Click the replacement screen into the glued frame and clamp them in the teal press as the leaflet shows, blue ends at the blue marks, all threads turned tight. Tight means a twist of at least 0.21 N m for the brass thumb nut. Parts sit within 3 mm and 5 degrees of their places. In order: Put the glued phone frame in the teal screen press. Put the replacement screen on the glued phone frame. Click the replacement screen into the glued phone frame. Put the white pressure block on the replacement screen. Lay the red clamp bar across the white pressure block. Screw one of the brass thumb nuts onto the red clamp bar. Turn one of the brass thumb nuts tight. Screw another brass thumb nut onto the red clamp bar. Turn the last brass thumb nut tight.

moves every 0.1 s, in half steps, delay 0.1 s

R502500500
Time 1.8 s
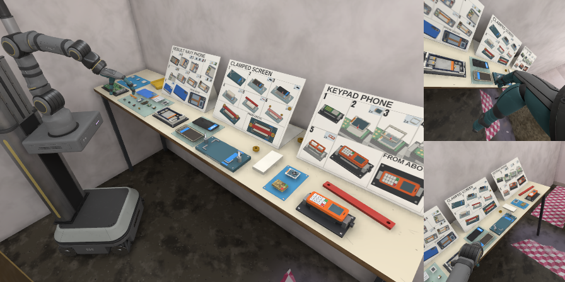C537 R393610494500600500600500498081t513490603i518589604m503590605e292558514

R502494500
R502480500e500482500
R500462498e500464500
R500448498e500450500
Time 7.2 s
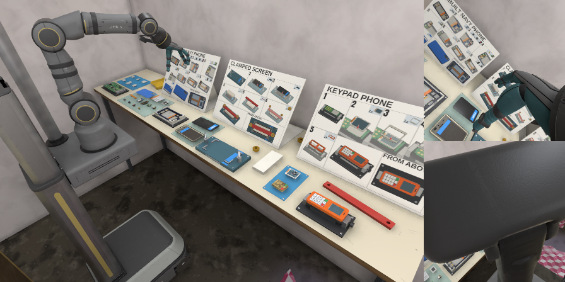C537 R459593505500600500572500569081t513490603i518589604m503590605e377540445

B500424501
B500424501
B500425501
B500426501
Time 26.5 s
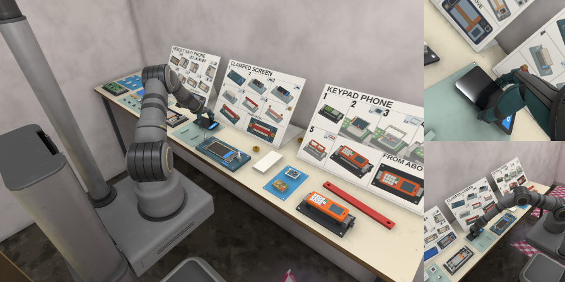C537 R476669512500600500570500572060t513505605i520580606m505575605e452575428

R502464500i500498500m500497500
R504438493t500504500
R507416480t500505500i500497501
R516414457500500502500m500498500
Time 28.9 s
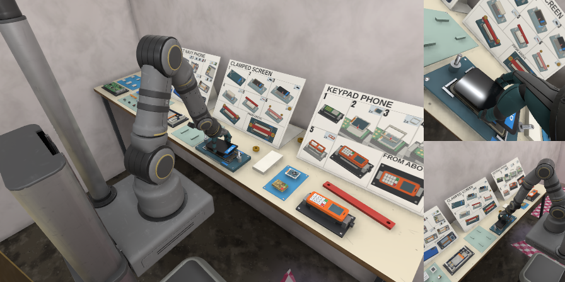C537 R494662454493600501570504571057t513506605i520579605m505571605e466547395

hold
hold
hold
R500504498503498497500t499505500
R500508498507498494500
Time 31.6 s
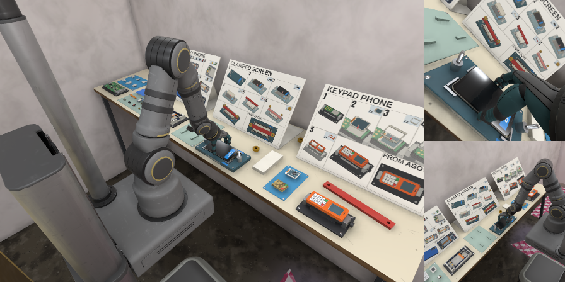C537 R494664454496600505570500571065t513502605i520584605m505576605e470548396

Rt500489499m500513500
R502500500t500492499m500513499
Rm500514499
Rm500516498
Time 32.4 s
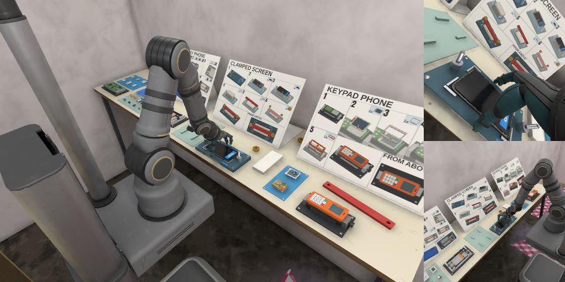C537 R494664454496600505570500571081t513490603i520589604m505594604e470548396

hold
hold
R502496500498500499500t500509501i500491501m500494500
R502490501t500515501i500486501m500489500
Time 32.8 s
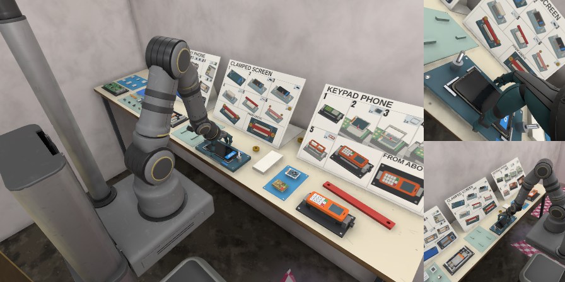C537 R494664454496600504570500571081t513492604i520586605m505588605e470548396

R504490501497500497500t500514500i500486500m500488500
R504492501497500497500t500511500i500488500m500488500
R504496501495500495500t500505500i500495500m500488500
R504498501495500495500t500506500i500494500m500489500
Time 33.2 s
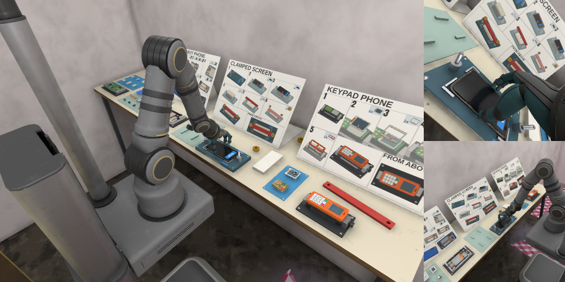C537 R494663454498600502570500571051t513508605i520570605m505572605e468548396

R504498501t500505500m500495500
Rt500503500i500498500m500499500
Rt501515498i499493500m500494499
R502500500t500501500i500499500m500499500
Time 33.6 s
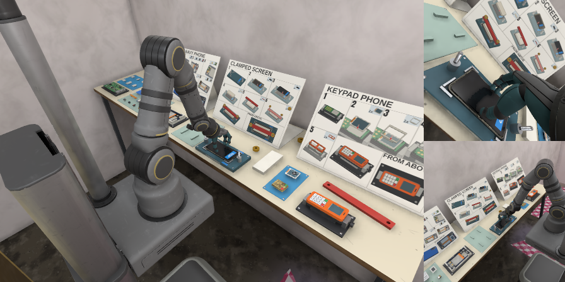C537 R495663454500600500570500571039t513514604i520566605m505566605e467548396

Rt501512498i499493499m500493499
Rt499495501i500502500m500502501
hold
hold
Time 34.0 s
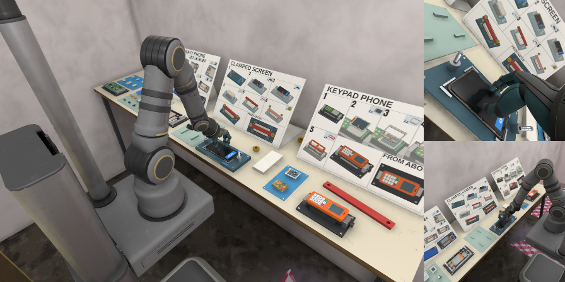C537 R495663454500600500570500571035t513516605i520564605m505565605e467548396

hold
R500502500
R500508500
R500512500
R502512500
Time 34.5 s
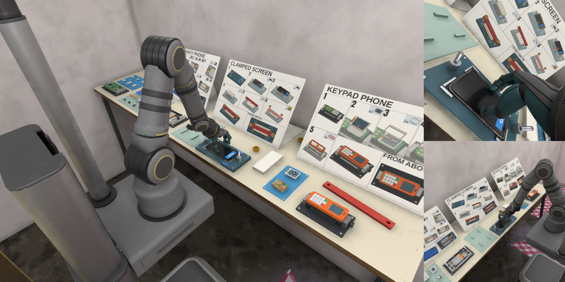C537 R495664454500600500570500571039t512514605i520565605m505566606e468548397

hold
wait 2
Rt501499499
hold
Rm501501500
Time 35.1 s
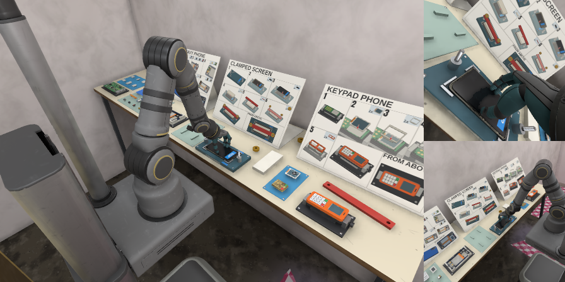C537 R495664454500600501570500571040t512513604i520565605m505565605e468549397

hold
R500504500498500500500
hold
hold
hold
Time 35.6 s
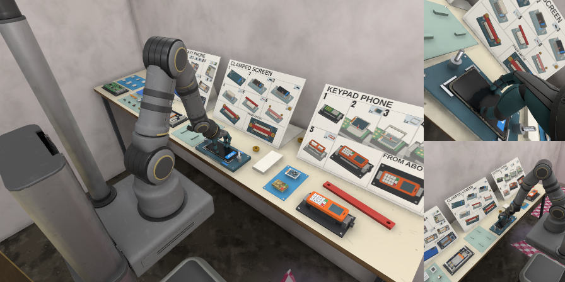C537 R495664454500600500570500571040t513513604i520565605m506565605e468549398

Rt500501501
R500506498i501501500
R500510498m500501501
R500514500
R500518500m499501501
R500520500
R500520498
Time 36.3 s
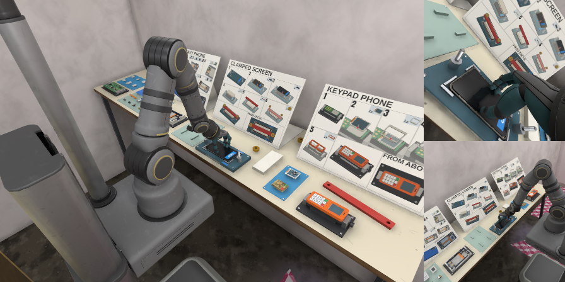C537 R495664454500600500570500571040t513513605i521566605m505565605e469549398

Ri500500501
hold
hold
R501498498t500494500i499507500m500509500
R503474497498498500500t500487500i499514500m499516500
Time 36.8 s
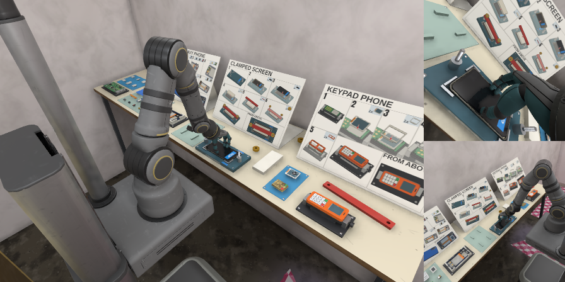C537 R495664454500600501570500571040t513513605i520566606m505565605e468549398

R511440495500490500500t500483500i499517499m499519500
R520416491500480500500t500491499i500508499m500508499
R528430489500474500500t500498500i500501500m501500500
R530460488500470500500i500498500m501496500
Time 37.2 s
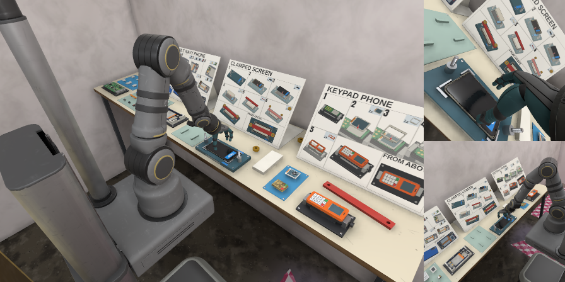C537 R497654453500600500564500577070t513499604i520581605m505582605e462544388

R532484488500470500500t500501500
R533490485500470500500
R533490485500470500500
R533488485500470500500
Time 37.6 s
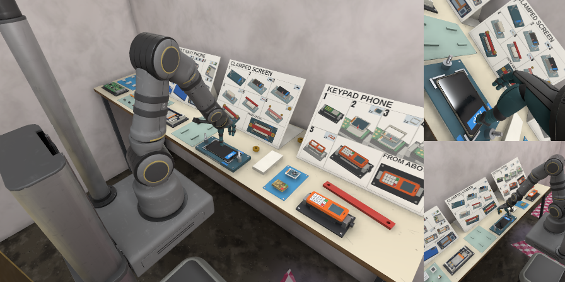C537 R502650451500600500548500588066t513500605i520579605m506579605e470544380

R549490481500456502500
R573494471500432502500
R598496463502412501500
R611498456502398501500
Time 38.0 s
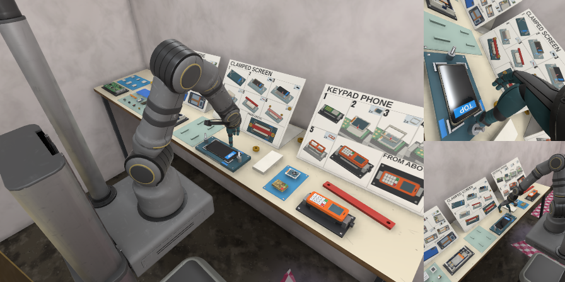C537 R512649447500600499516501599066t513500604i520579605m506579605e486551367

R612502453502394500500
R608506454500394500500
R593516460500408500500
R569538470498430500500
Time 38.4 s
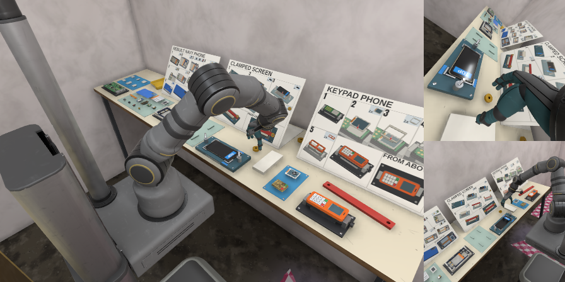C537 R532649438500600501452499588067t513500604i520579605m506579605e500563372

R543554481498456499500e535554557
R520554491498478499500e519538543
R507538496500492498500e509520529
R502520500e501508514
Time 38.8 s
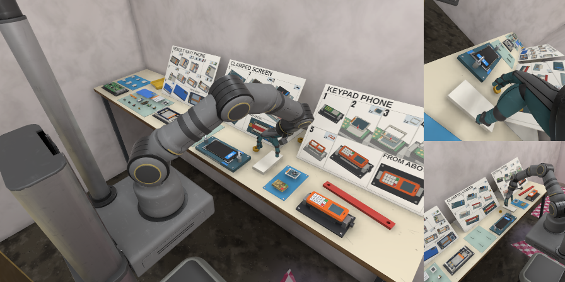C537 R540658435499600500430500572067t513500604i520579605m506579605e505572381

hold
hold
hold
R498514500e502504510
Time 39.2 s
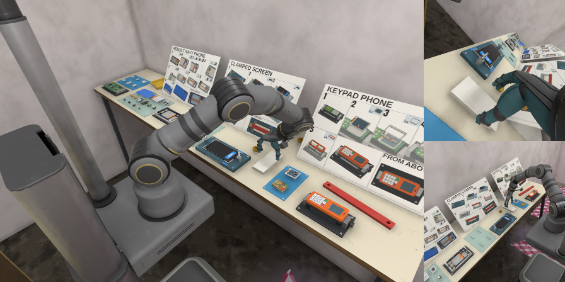C537 R540660435500600500430500572067t513500604i520579605m506579605e505572381

R498530500e502510518
R498540500e504514524
R500538500e503516522
R500532500e503514520
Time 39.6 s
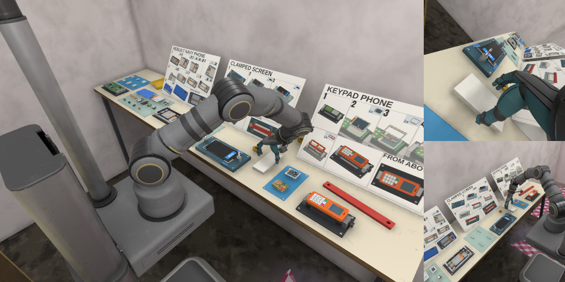C537 R540666435500600500430500572067t513500604i520579605m506579605e506574385

R498528500e502512516
R500516500
hold
hold
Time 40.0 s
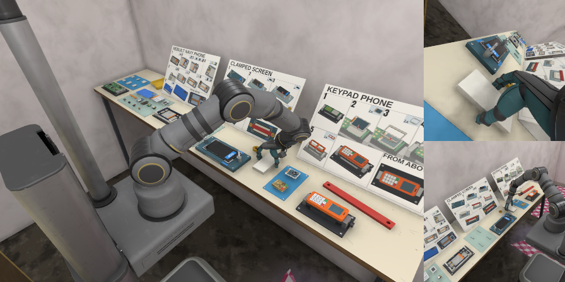C537 R540670435500600500430500572067t513500604i520579605m506579605e506576387

R500500500
hold
Rt500503500i500497500m500497500
Rt500509500i500491500m500492500
Rt500512500i500487500m500488500
Rt500512500i500488500m500488500
Rt500501500i501500500m500498500
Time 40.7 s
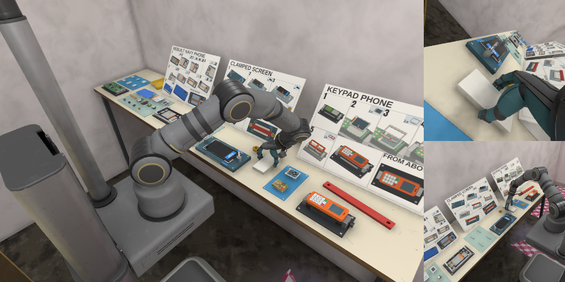C537 R540670435500600500430500572050t513507605i520569605m506570606e506576387

Rt501514499i500495500m500496499
Rt502529495i499488499m499490497
Rt503538490i498482497m499484495
hold
Rt503537489i498479496m500481495
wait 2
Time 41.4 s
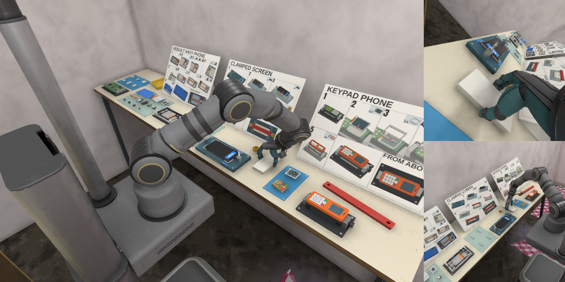C537 R540670435500600500430500572048t513510605i519570605m506570605e506576387

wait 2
R500476500
R500450500e478468510
R496422501500504500500e463450516
R487408505500512500500e453438510
R465410515500534500500
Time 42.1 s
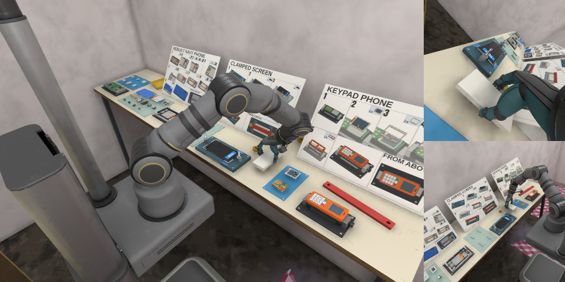C537 R539660435500600500432500573048t513509605i519570605m506570605e501568389

R442424525500556500500
R422452534500576500500
R411478539500588502500
R405494540500594502500
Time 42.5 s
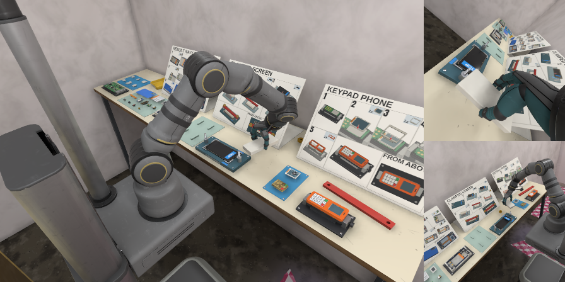C537 R529648440501600500463500593048t513509605i519570605m506570605e484552386

R404500538500594502500
R408500536500592500500
R414500534500588500500
R434500525500568500500
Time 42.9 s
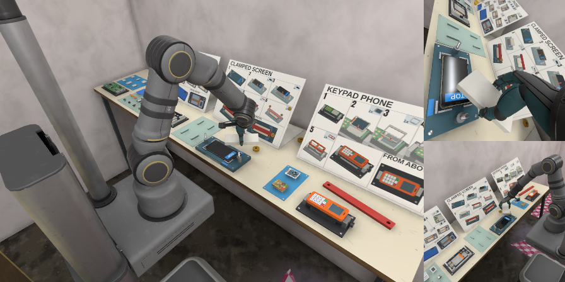C537 R511648448500600500522500597048t513509605i519570605m506570605e468544383

R458502515500542500500
R477504506500524500500
R481504507500518500500e475498515
R481504507500518500500e466498521
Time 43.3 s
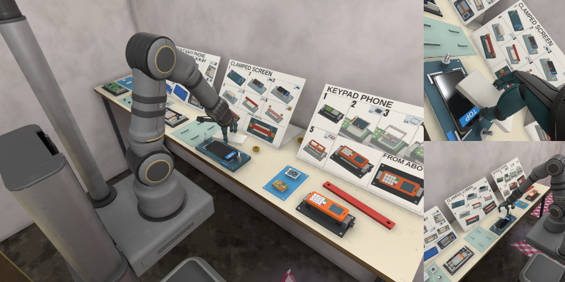C537 R503648451500600500548500588048t513509605i519570605m506570605e463543384

R482504509500518500500
R484502508500518500500
R484502508500518500500
R482500509500518500500
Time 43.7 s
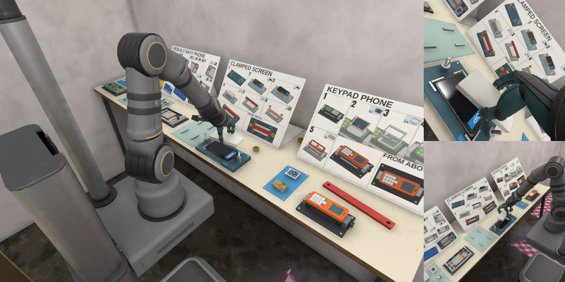C537 R500649452500600499558501581048t513509605i519570605m506570605e455543389

R482506509502520500500
R480528511501524498500
R480546511501522498500e444530566
R486548510500514498500
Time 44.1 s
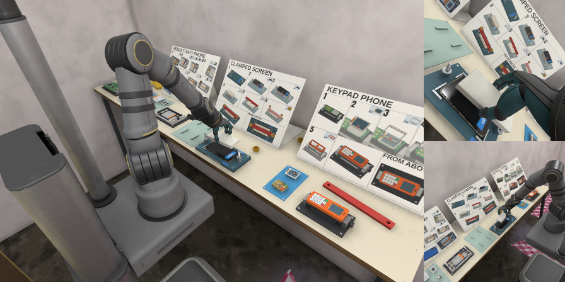C537 R496652454500600500569500573048t513509605i519570605m506570605e445546397

R495538503500508500500
R500520500
R501508498
hold
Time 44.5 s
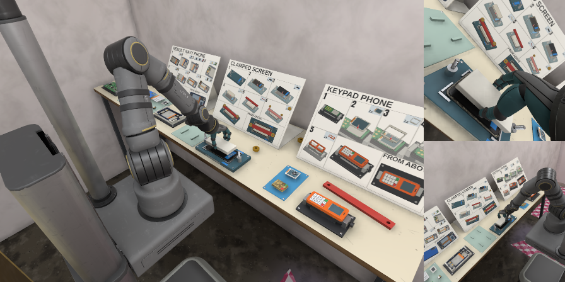C537 R494659455500600500572500569048t513509605i519570605m506570605e443549403

hold
hold
R504508499500498502500
R504516501
